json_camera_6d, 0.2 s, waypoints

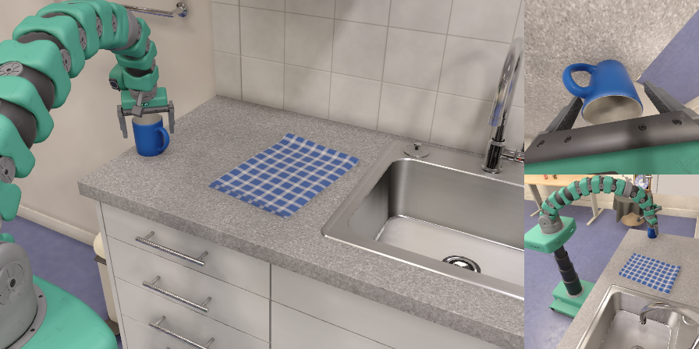R -300 -117 1469, -5 70 71, -98 12 -18, 110. Camera 713, -1 -86 -51
{"arm": {"position": [-0.300, -0.117, 1.469], "rotation": [0.211, 0.706, -0.676, -0.976, 0.118, -0.181], "gripper": 0.110}}

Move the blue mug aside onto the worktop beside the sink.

{"arm": {"position": [-0.300, -0.110, 1.476], "rotation": [0.211, 0.710, -0.672, -0.976, 0.120, -0.180], "gripper": 0.110}}
